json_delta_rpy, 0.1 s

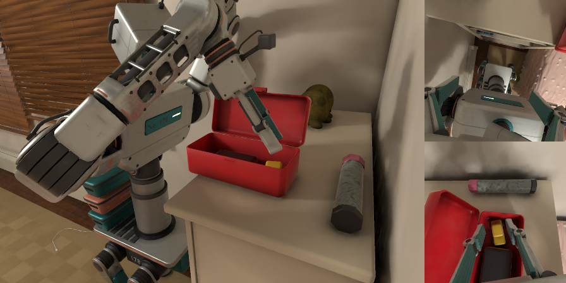R 639 -223 437, 51 13 -85, 25 -97 0, 48. L 336 70 572, 0 0 -100, 0 -100 0, 144. Camera 776 -701 635, -47 80 -38, 87 49 -5

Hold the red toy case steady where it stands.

{}
